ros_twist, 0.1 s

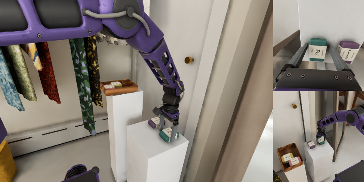R 633 122 656, 0 -1 -100, 0 100 -1, 72. Camera 280 -227 1070, 43 82 -38, 89 -45 3

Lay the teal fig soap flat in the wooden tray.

twist: {linear: {x: 0.000, y: 0.000, z: 0.000}, angular: {x: 0.00, y: 0.00, z: 0.00}}
gripper: {position: 0.045}
